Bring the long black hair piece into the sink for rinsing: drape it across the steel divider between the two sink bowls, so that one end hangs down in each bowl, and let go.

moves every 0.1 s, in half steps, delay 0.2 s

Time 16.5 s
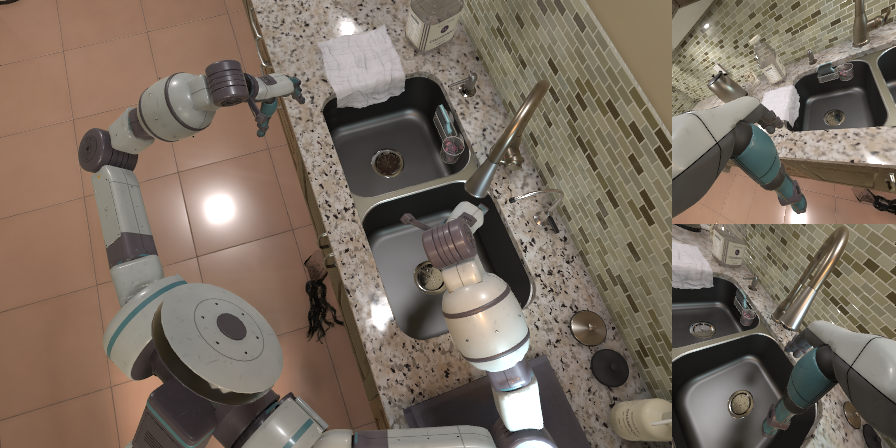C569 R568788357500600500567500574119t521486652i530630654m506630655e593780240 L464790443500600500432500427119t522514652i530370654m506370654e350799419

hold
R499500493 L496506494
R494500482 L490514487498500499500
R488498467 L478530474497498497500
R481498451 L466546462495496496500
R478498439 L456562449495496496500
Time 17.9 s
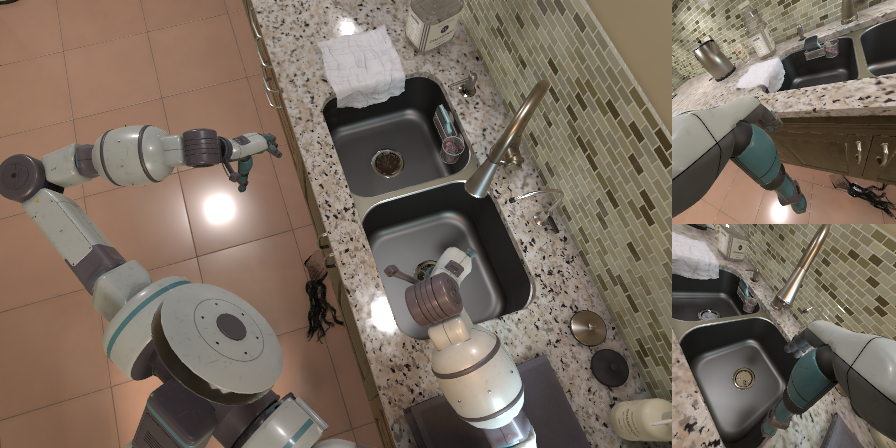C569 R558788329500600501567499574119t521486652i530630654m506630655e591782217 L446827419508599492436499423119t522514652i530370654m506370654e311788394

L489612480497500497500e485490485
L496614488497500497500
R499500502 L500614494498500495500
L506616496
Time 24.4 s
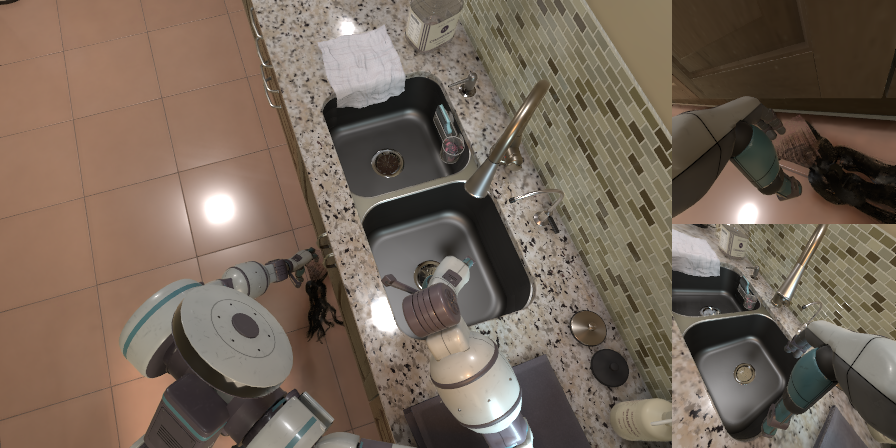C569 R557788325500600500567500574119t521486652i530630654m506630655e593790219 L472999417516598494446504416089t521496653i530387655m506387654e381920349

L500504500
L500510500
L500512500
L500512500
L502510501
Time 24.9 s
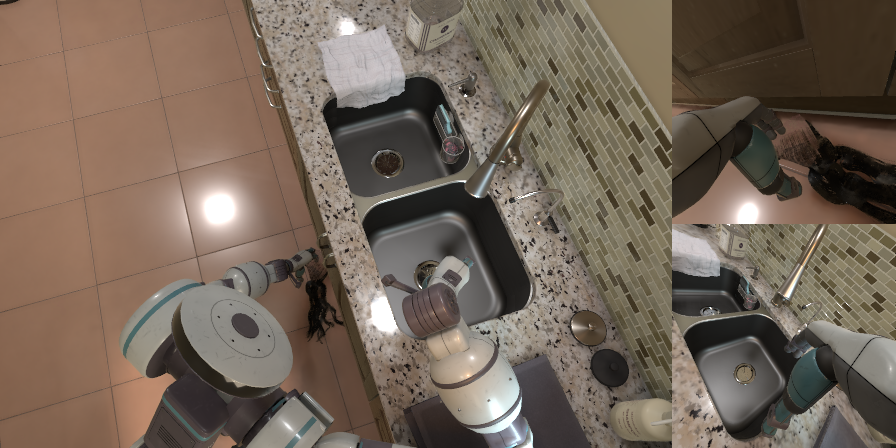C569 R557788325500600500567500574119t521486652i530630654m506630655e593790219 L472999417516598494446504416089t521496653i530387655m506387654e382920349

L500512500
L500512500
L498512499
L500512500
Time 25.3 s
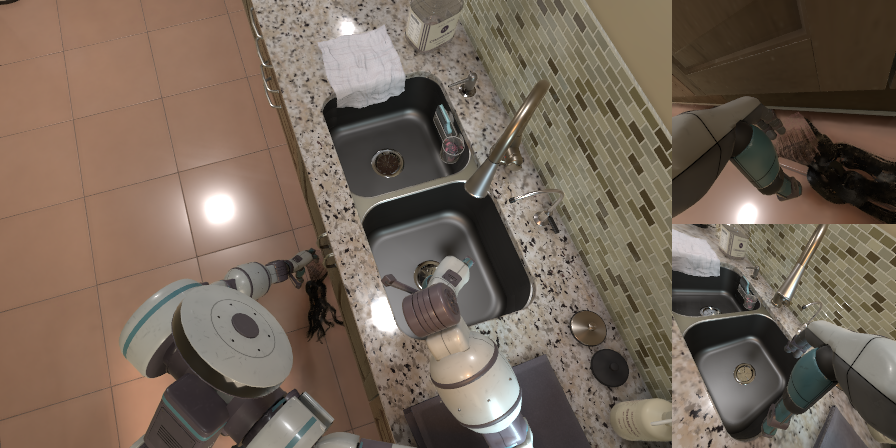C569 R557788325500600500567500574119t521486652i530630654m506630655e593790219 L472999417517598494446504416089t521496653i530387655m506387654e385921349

L500512500
L500510500
L500510500
L500512500
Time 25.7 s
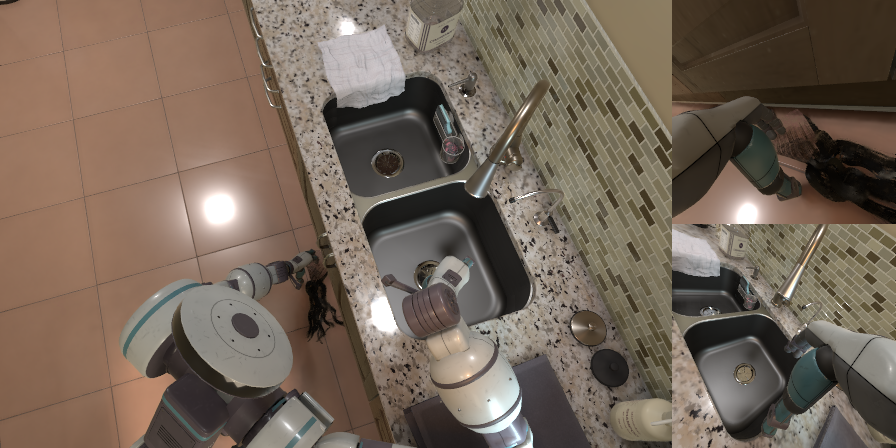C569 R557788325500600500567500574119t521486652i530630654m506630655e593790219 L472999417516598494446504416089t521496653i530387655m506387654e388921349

L498500499
hold
Lm500499500
hold
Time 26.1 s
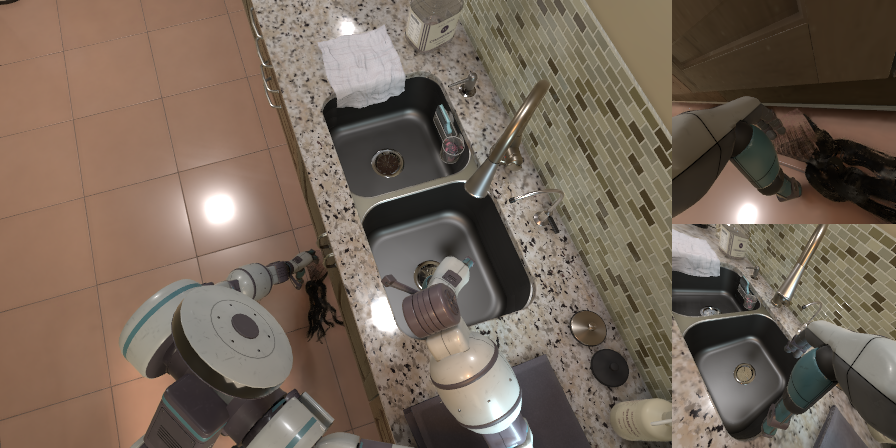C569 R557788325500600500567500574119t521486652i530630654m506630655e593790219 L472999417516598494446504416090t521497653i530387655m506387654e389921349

hold
Lm500499501
L502500501t500498500m500502500
L504502502t500495500i500503499m500505500
L504504500t500495500i500503500m500505500
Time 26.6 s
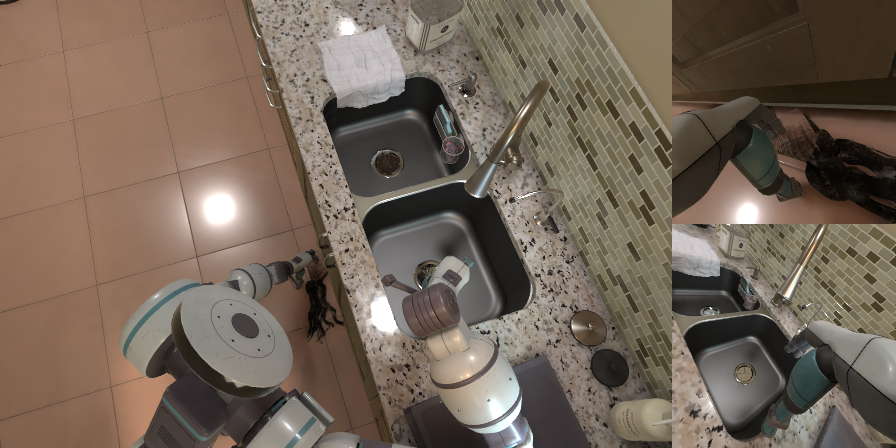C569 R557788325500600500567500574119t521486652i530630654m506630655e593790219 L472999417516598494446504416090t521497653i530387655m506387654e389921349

L504504500t500495500i500504500m500505500
L503504499t500495500i500506500m500505500
L503504499t500495500i500504500m500505500
L503504499500500500500t500495500i500505500m500505500
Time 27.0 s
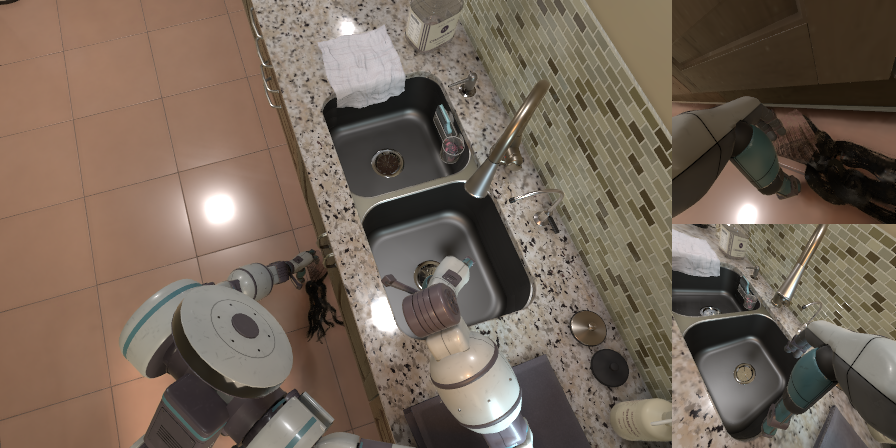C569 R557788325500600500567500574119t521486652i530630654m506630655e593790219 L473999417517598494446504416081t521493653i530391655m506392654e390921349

Lt500495500i500505500m500505500
L501504498t500495500i500505500m500505500
L503504499t501495500i500505500m500505500
Lt501495500i500505500m500505500
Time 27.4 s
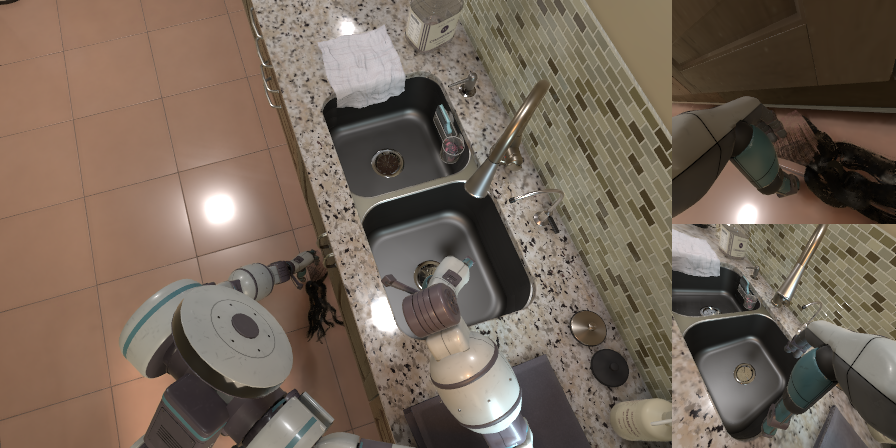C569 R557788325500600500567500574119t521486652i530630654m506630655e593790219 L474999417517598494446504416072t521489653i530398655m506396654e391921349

L503504499501500498500t501495500i500505500m500505500
Lt500495500i500505500m500505500
L503504497i500505500m500505500
Lt500495500i500505500m500505500
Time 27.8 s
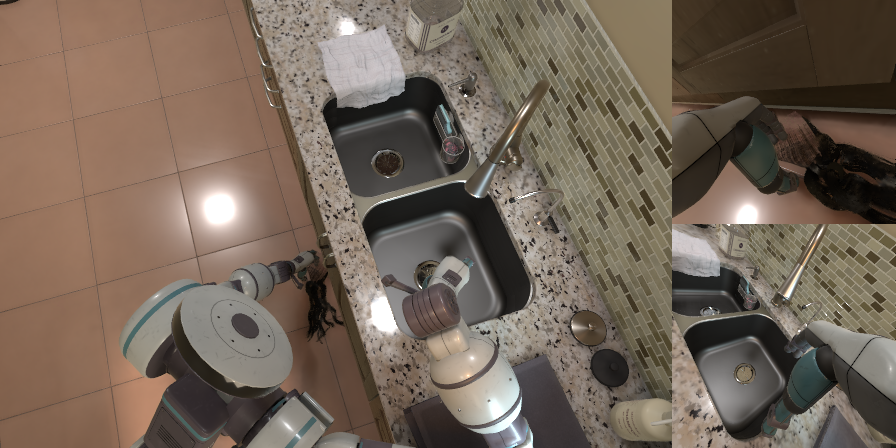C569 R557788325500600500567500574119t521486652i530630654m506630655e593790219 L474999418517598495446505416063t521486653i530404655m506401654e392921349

L504504500t501494500i500505500m500504500
L504504500503500499500t501494500i500505500m500504500
L504504500t501494500i500505500m500504500
L503504499t501494500i500505500m500504500
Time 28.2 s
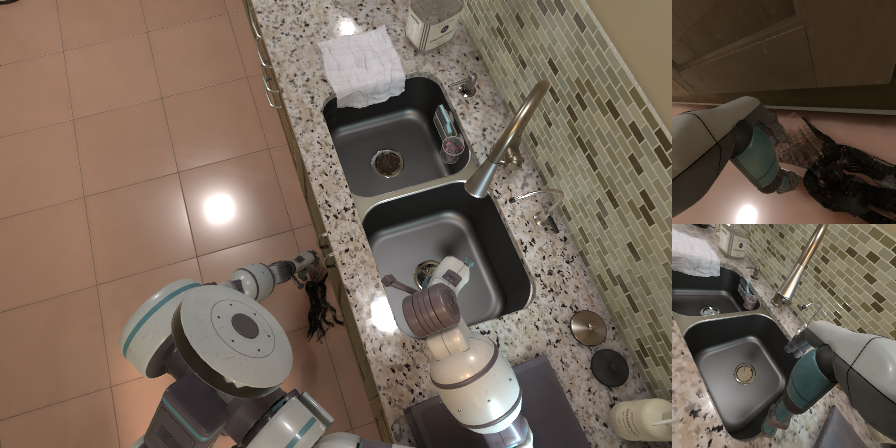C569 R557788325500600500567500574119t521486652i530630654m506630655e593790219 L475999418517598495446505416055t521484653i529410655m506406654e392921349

L504504500i500505500m500504500
L506504500503500497500t502493500i500505500m500504500
Lt502493500i500505500m500504500
L504504500503500497500t502492500i500505500m500504500
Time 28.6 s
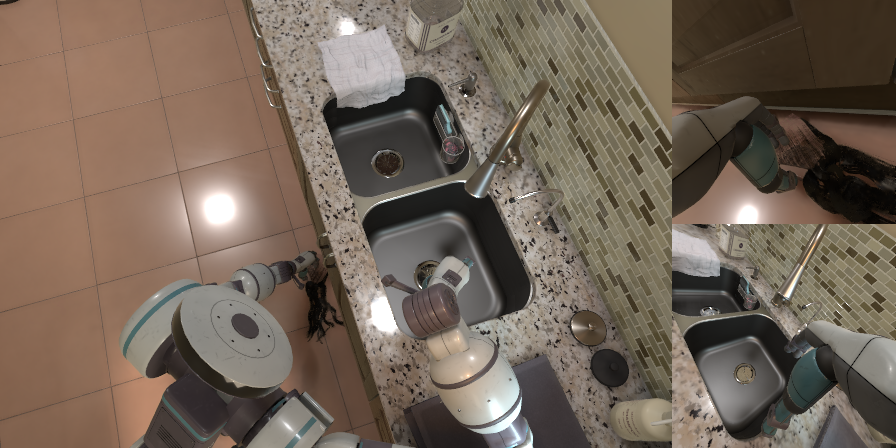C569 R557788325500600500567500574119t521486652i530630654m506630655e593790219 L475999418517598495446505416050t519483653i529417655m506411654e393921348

Li500505500m500504500
L504506502504500495500i500506500m500504500
L504506502t503491500i500506500m500504500
L504506500506500496500i500506500m500504501
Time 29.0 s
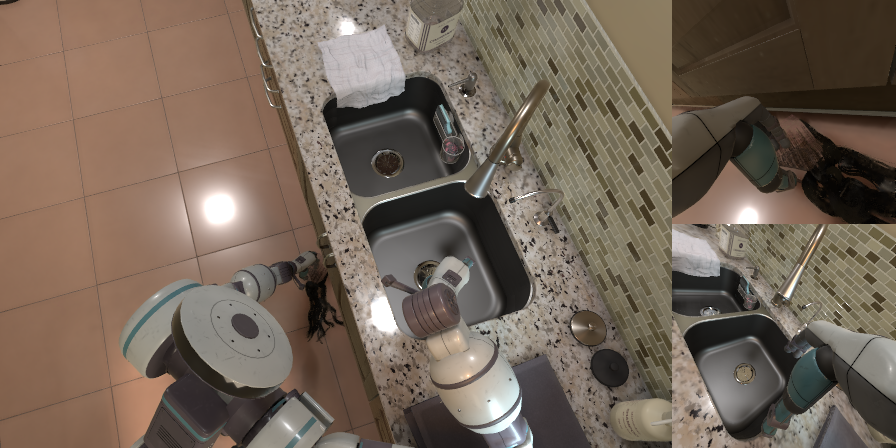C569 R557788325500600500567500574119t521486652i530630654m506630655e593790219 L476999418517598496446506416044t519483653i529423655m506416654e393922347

Li500506500m500504501
L504508500t503489500i500506500m500505500
L506508502504498495500i500506500m500506500
L506508502t503488500i500507500m500506500
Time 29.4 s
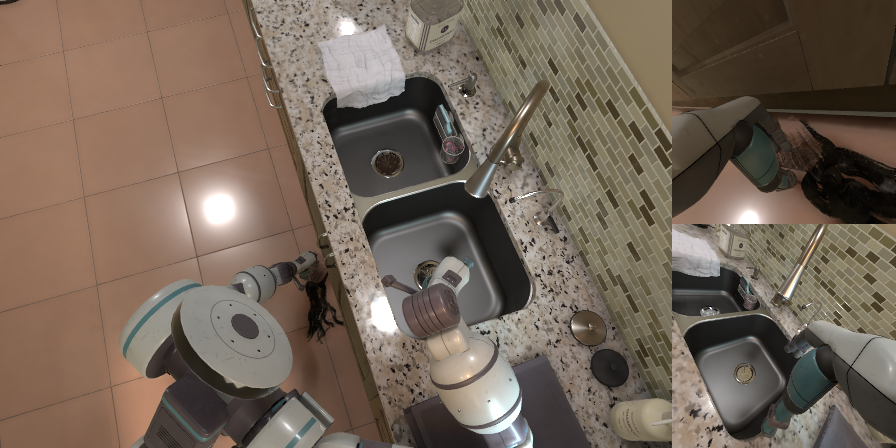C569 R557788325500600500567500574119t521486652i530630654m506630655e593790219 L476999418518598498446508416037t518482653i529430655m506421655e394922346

Li500507499m500506500
L505510504t505486500m500506500
Lm500506499
Lt505484500m500506500
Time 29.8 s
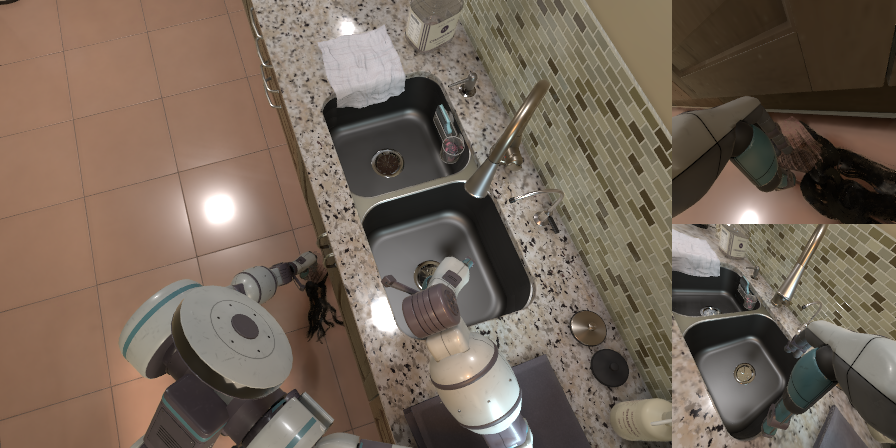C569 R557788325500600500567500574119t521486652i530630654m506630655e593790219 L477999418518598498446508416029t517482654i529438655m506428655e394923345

Lt505483499m500506500
L502508505t505481499m500505500
L497498503t505480499m500505499
L490486502
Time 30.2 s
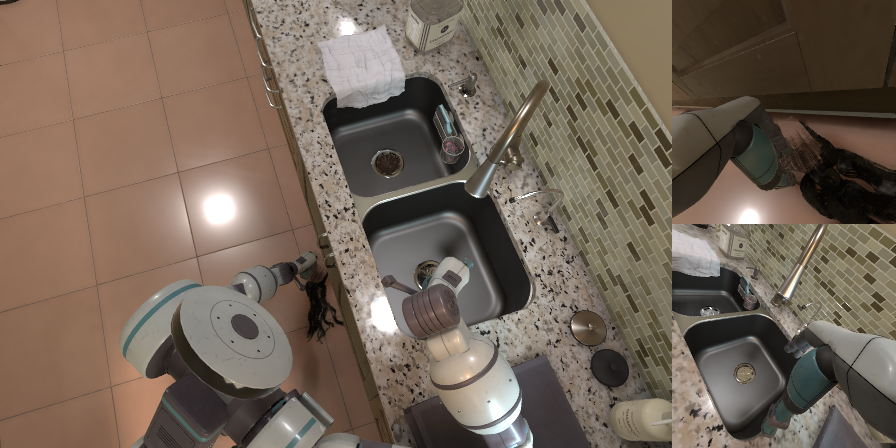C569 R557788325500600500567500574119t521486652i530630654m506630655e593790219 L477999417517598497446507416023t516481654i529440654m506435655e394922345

L479464498t502490499
L469444491t501493500m500501500
L464428487t500493500
L464420487t500493500
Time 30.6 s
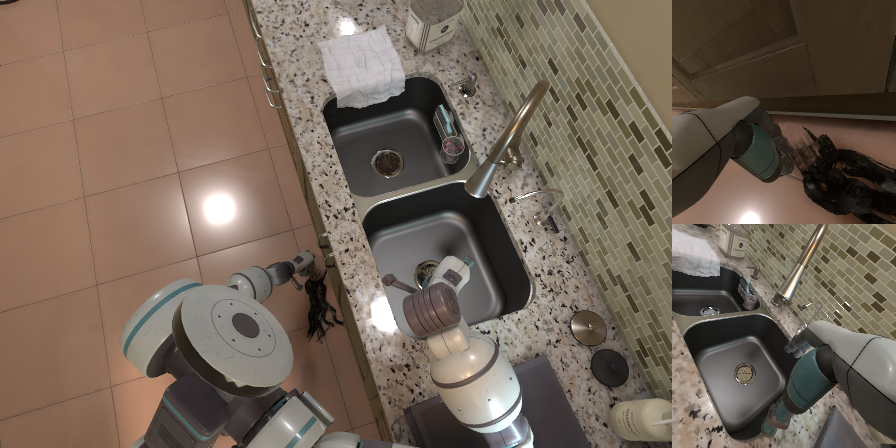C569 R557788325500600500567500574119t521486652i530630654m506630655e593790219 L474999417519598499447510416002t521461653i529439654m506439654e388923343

L464418487t500491499
L469422485t501491498i500505498m500502499
L479440489t502479493i499514495m501506497
L488464493t504468487i499522490m501510495e458482513
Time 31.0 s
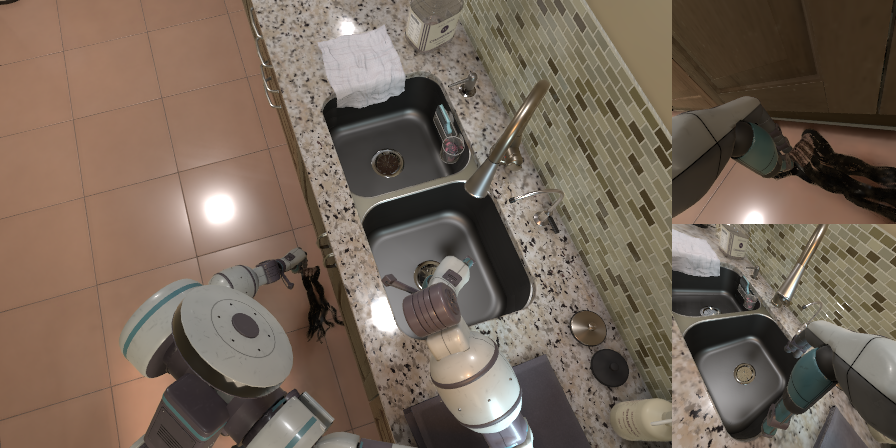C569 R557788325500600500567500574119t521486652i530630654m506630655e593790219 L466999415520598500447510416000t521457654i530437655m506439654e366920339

L494484498t504465485i499525489m501511494e479488515
Le492494508
hold
L498500499
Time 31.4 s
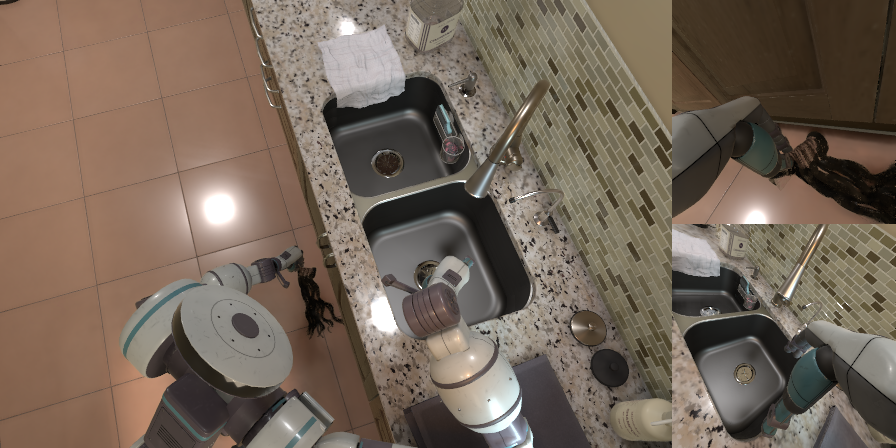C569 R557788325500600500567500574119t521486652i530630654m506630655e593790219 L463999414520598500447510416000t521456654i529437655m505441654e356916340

Lt504465485
hold
hold
hold
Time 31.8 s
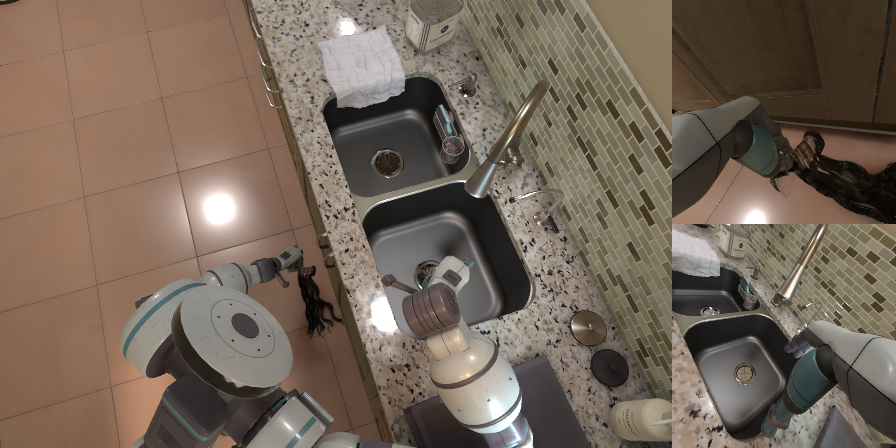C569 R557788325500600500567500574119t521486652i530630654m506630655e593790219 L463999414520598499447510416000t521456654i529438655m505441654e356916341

hold
hold
hold
hold
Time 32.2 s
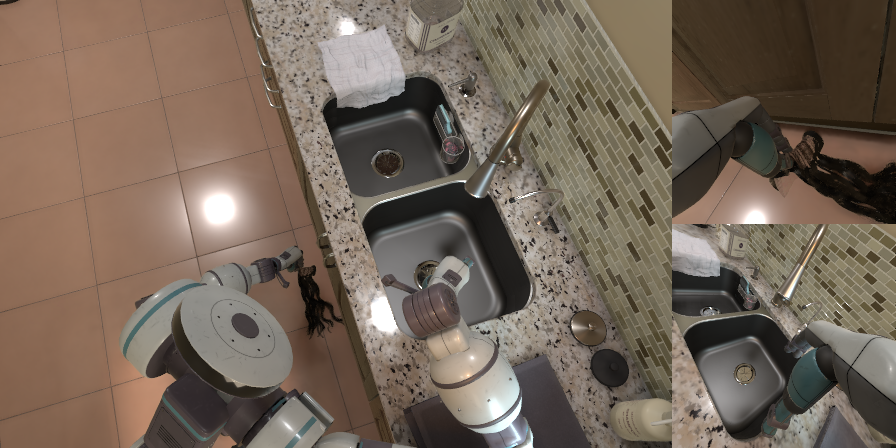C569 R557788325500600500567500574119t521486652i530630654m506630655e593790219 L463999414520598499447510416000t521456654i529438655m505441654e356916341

hold
hold
hold
hold
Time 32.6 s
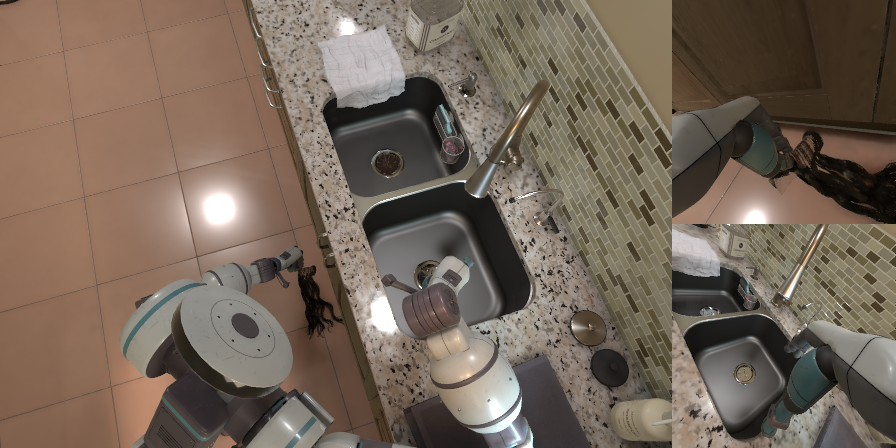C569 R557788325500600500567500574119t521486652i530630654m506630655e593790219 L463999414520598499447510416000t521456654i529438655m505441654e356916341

hold
hold
hold
hold
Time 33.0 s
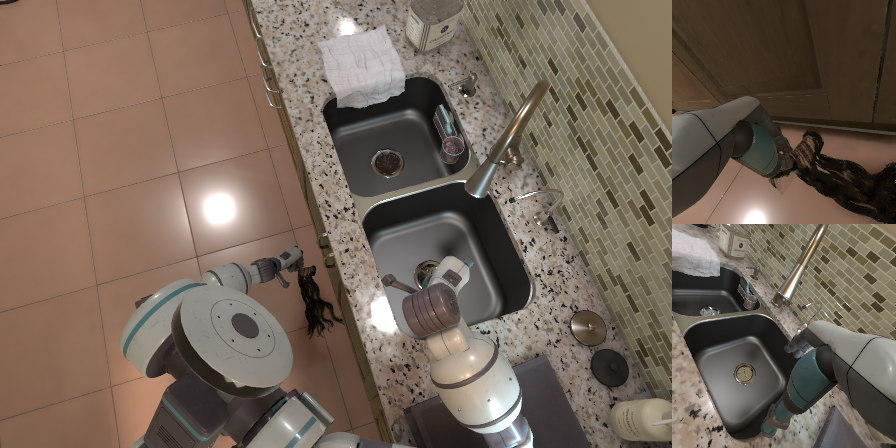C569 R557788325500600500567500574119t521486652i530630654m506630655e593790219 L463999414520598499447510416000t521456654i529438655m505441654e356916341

hold
hold
hold
hold
hold
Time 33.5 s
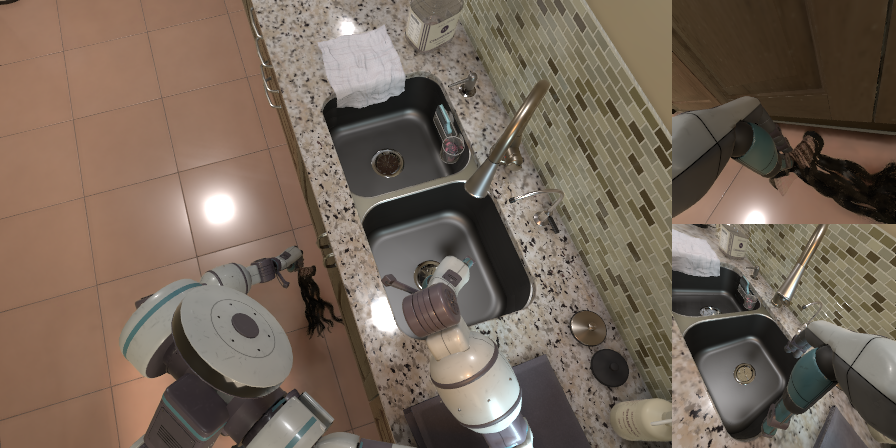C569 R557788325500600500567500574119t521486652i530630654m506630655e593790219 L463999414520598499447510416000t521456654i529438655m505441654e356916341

L497488501
L493470501501502498500
L487448505
L482428508502502496500
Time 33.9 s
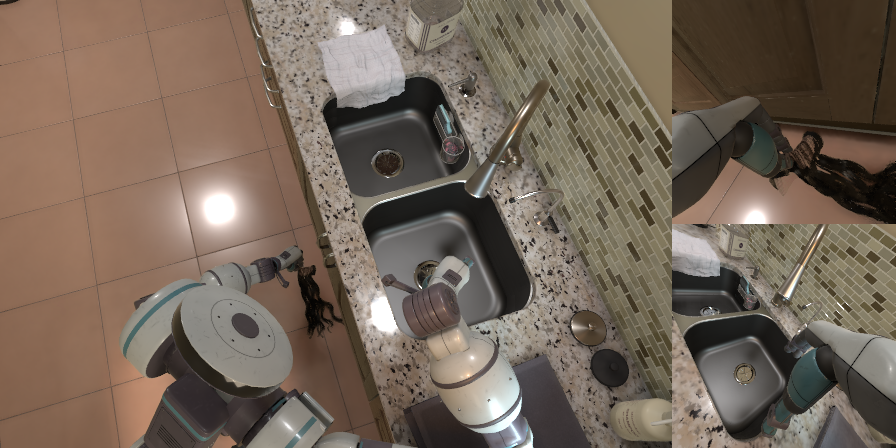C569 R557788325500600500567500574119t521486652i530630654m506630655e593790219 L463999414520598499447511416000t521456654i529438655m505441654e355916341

L478406510502500494500
L472396510502502494500
L471392512502502494500
L472392510502502494500
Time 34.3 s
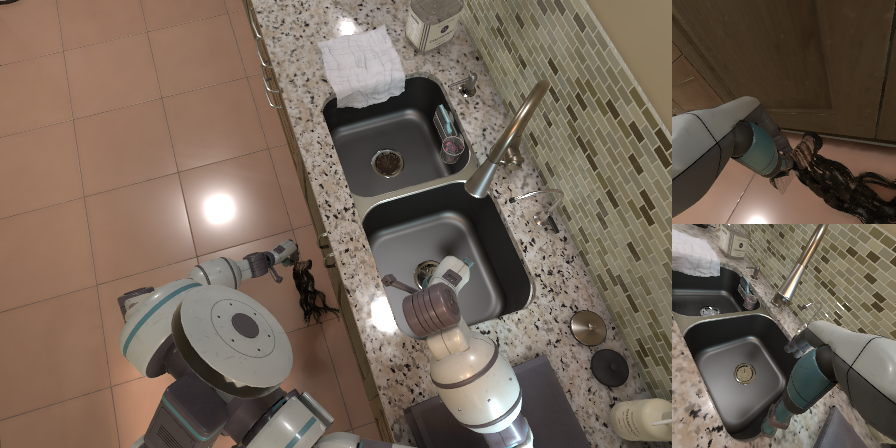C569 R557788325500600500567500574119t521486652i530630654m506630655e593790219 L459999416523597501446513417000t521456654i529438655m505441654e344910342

L474392511502502494500
L474392511502502494500e435442525
L472392510502502494500e438438529
L472392510502502494500e441434527
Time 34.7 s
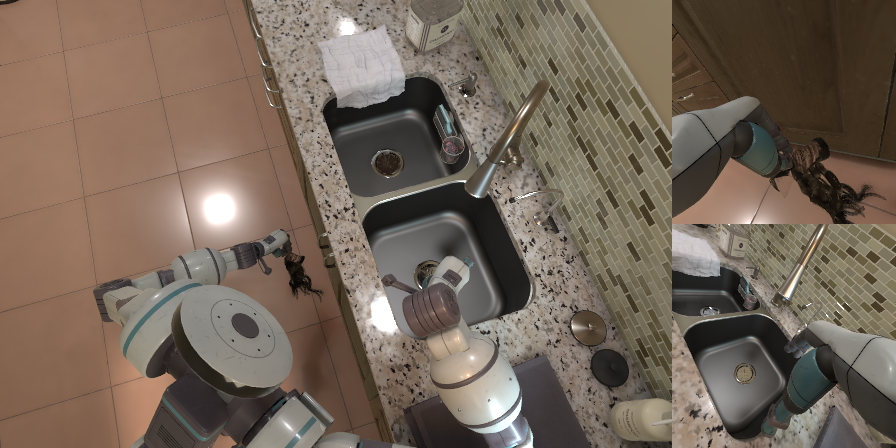C569 R557788325500600500567500574119t521486652i530630654m506630655e593790219 L453986418527596503446517418000t521456654i529438655m505441654e328899346

L476392512504502495500e445432527
L476392512502500494500
L478390510502502494500
L480390511502502494500
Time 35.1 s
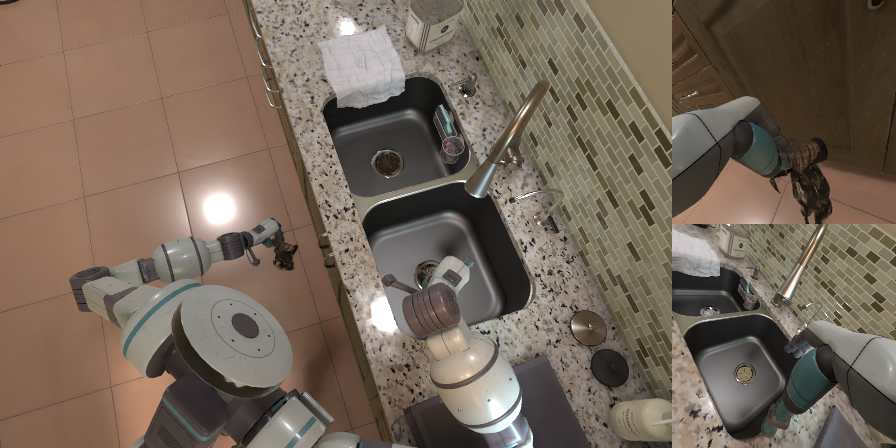C569 R557788325500600500567500574119t521486652i530630654m506630655e593790219 L447962420530595505446521419000t521456654i529438655m505441654e316885351

L483390510502502494500
L485392511502502494500e462422528
L486390512504502495500e464418529
L489390511504502495500
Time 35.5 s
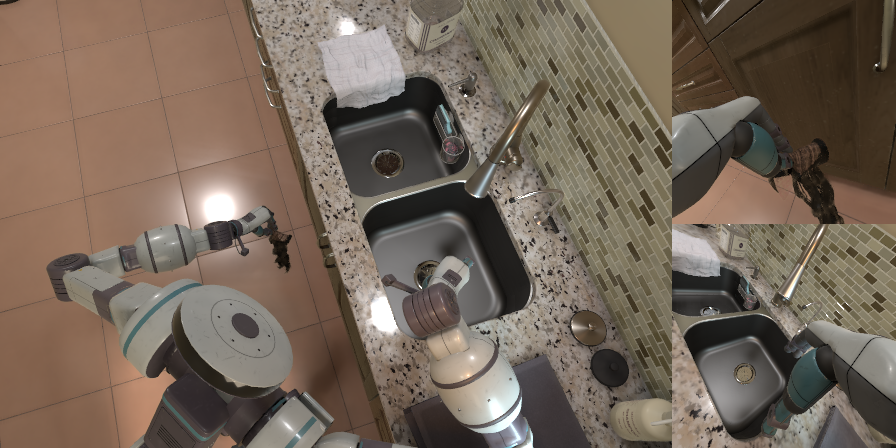C569 R557788325500600500567500574119t521486652i530630654m506630655e593790219 L442938422534594506446525420000t521456654i529438655m505441654e306870356

L489390511502502494500
L491390511503502493500
L494390510503504493500
L495390511505504493500
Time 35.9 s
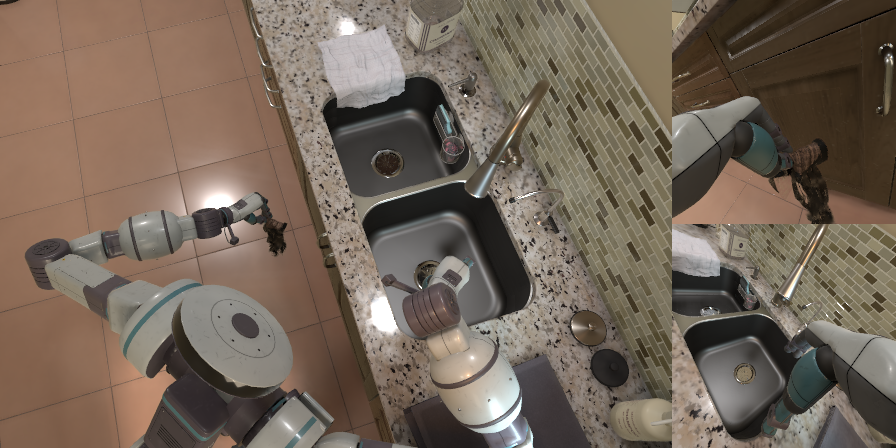C569 R557788325500600500567500574119t521486652i530630654m506630655e593790219 L440914425538592508446529421000t521456654i529438655m505441654e299853361

L497388512504502495500
L497388512502502494500e485454500
L495390511503502493500e486456496
L495390511505502493500
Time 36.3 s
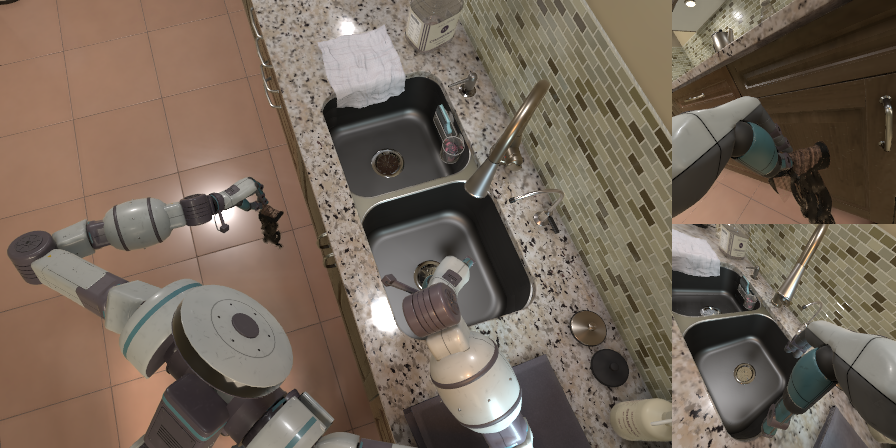C569 R557788325500600500567500574119t521486652i530630654m506630655e593790219 L439890427543590510445534423000t521456654i529438655m505441654e294841362

L495388511505502493500
L495390511503502493500
L497390512503502493500
L497388512505504493500e497484503
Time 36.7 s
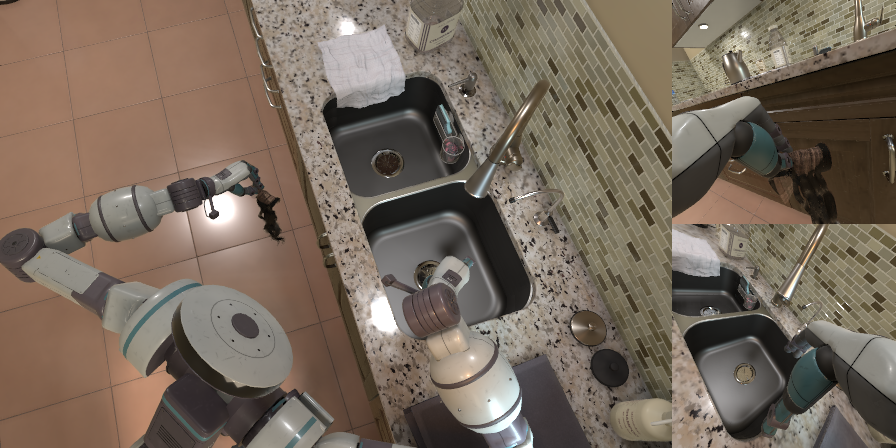C569 R557788325500600500567500574119t521486652i530630654m506630655e593790219 L438866430547588511446539425000t521456654i529438655m505441654e292833361

L495388511505504493500e500482506
L495390511503502493500e501488509
L497390512503502493500e508492518
L497388512505502493500e507492520
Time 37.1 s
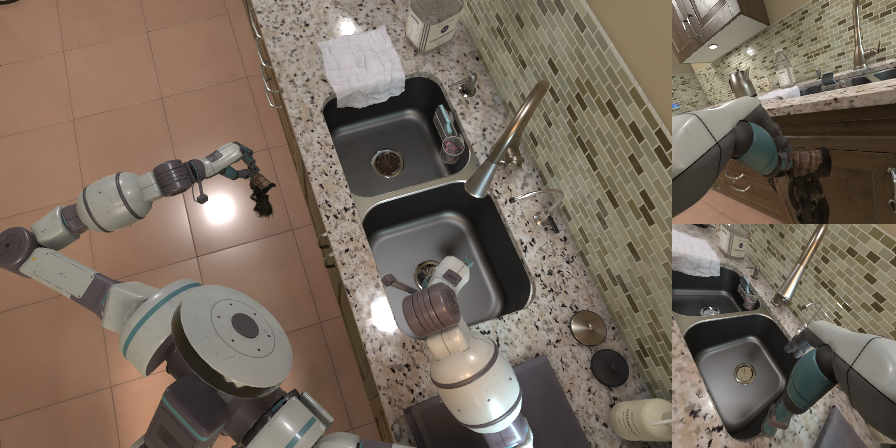C569 R557788325500600500567500574119t521486652i530630654m506630655e593790219 L437842432551585513446543428000t521456654i529438655m505441654e291829361

L495388511505502493500
L495386511503502493500
L495390511503504493500
L496390514503504493500
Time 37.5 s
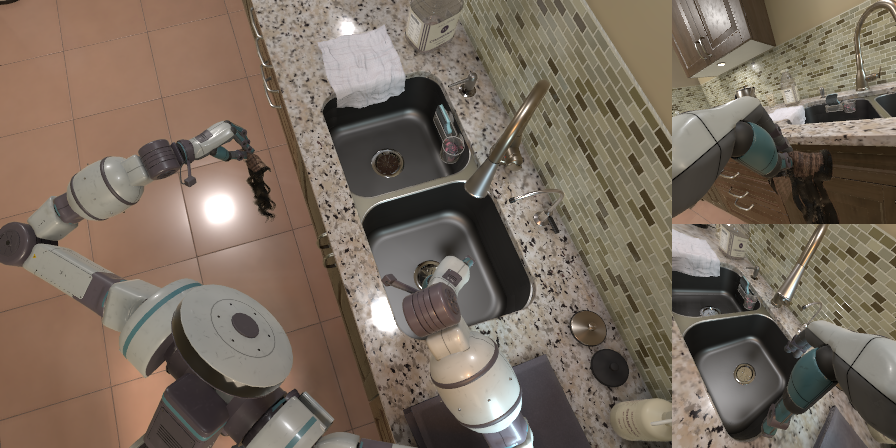C569 R557788325500600500567500574119t521486652i530630654m506630655e593790219 L436818434556582514447548430000t521456654i529438655m505441654e293828366

L497390512503502493500e519476538
L495390511505502493500e516470535
L496390509505502493500
L496388509505502493500
